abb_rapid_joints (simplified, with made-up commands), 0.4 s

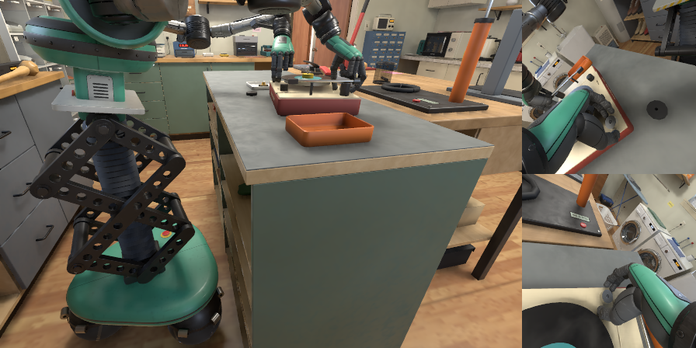R joints 103 42 -96 86 57 -94 101, 619 -271 929, 0 0 -100, 54 -84 0, 37, tips 16 19 125, 23 72 126, 6 71 125, -10 40 66, -22 39 59. L joints 85 12 -63 60 101 -93 -74, 534 -20 928, 0 0 -100, 51 86 0, 33, tips 15 -23 124, 24 -71 125, 6 -71 125, -10 -40 66, -21 -39 60. Torso joints 212. Base. Camera 18 -861 1057, 42 78 -47, 88 -47 1
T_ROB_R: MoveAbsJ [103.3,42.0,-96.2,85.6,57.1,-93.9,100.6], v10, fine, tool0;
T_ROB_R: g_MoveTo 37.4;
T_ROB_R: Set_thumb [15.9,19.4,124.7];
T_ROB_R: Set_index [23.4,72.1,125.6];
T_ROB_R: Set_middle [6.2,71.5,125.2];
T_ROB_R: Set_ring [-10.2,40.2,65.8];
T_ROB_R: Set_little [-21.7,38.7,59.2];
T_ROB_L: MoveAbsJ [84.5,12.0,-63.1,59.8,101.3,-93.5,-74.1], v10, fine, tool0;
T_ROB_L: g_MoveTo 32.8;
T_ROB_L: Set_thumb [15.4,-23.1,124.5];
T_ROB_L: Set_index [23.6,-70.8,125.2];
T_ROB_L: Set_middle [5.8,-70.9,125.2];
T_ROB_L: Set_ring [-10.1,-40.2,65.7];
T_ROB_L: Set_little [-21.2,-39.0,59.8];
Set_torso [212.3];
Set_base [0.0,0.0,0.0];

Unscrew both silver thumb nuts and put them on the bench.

T_ROB_R: MoveAbsJ [103.1,42.2,-96.2,85.6,57.0,-93.3,100.2], v10, fine, tool0;
T_ROB_R: g_MoveTo 33.1;
T_ROB_R: Set_thumb [14.6,24.1,123.8];
T_ROB_R: Set_index [23.9,71.4,125.8];
T_ROB_R: Set_middle [6.3,71.9,125.8];
T_ROB_R: Set_ring [-10.3,40.3,65.9];
T_ROB_R: Set_little [-21.4,39.5,59.4];
T_ROB_L: MoveAbsJ [84.5,12.0,-63.1,59.7,101.1,-93.2,-73.5], v10, fine, tool0;
T_ROB_L: g_MoveTo 21.1;
T_ROB_L: Set_thumb [14.4,-25.9,124.6];
T_ROB_L: Set_index [23.7,-65.0,125.2];
T_ROB_L: Set_middle [5.8,-62.1,125.1];
T_ROB_L: Set_ring [-10.2,-40.1,65.6];
T_ROB_L: Set_little [-20.8,-39.1,59.9];
Set_base [0.2,-0.1,0.0];
